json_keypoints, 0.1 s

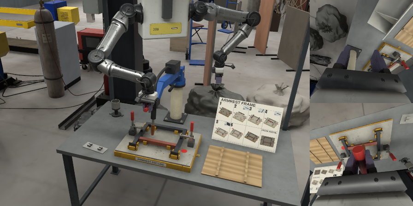R 475 -201 384, 2 -3 -100, -56 -83 1, 22. L 122 387 361, 1 3 -100, 95 -32 0, 56. Base. Camera 1858 -485 1157, -86 20 -46, 23 97 0
{"right": {"points": [472.3, -197.8, 503.6, 486.8, -184.0, 383.4, 463.5, -218.8, 383.9]}, "left": {"points": [120.6, 383.5, 480.7, 157.7, 375.3, 360.7, 85.6, 399.4, 360.8]}, "base": [0.0, 0.0, 0.000]}

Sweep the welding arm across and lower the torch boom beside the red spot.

{"right": {"points": [501.7, -149.6, 504.5, 511.4, -142.4, 384.7, 501.8, -160.2, 384.6]}, "left": {"points": [121.1, 383.6, 480.8, 158.2, 375.3, 360.8, 86.2, 399.4, 360.9]}}
